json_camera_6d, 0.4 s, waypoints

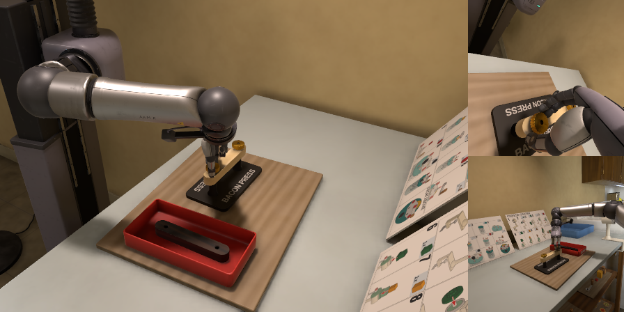R -46 20 824, -3 84 53, -2 -53 84, 34, tips 12 16 104, 20 62 105, 5 63 105, -8 34 55. Base. Camera 559, 3 -84 -54
{"arm": {"position": [-0.046, 0.020, 0.824], "rotation": [-0.999, -0.019, -0.033, -0.018, -0.535, 0.845], "gripper": 0.034, "thumb": [0.012, 0.016, 0.104], "index": [0.020, 0.062, 0.105], "middle": [0.005, 0.063, 0.105], "ring": [-0.008, 0.034, 0.055]}, "base": [0.000, 0.000, 0.000]}

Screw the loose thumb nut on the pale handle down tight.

{"arm": {"position": [-0.045, 0.019, 0.825], "rotation": [-0.972, 0.103, -0.210, -0.232, -0.536, 0.812], "gripper": 0.033, "thumb": [0.012, 0.016, 0.104], "index": [0.020, 0.062, 0.105], "middle": [0.005, 0.063, 0.105], "ring": [-0.008, 0.034, 0.055]}, "base": [0.000, 0.000, 0.000]}
